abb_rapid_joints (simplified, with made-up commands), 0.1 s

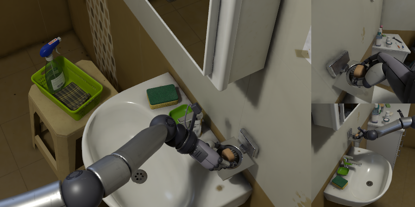R joints 111 20 45 63 62 65 -15, 727 -226 1014, 77 -1 -64, -2 -100 -1, 29, tips 12 11 104, 13 69 106, 5 37 62, -9 34 55. Torso joints 763. Camera 264 -722 2161, 27 52 -81, 88 -47 -2
MoveAbsJ [110.6,20.2,44.7,63.5,62.0,65.4,-15.0], v10, fine, tool0;
g_MoveTo 29.3;
Set_thumb [12.2,10.8,104.1];
Set_index [12.9,68.6,105.7];
Set_middle [5.3,36.8,62.4];
Set_ring [-8.6,34.0,55.5];
Set_torso [763.4];

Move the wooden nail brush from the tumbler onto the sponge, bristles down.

g_MoveTo 23.0;
Set_thumb [13.2,15.8,105.1];
Set_index [12.9,64.1,105.7];
Set_middle [5.3,36.9,62.9];
Set_ring [-8.6,34.0,55.6];
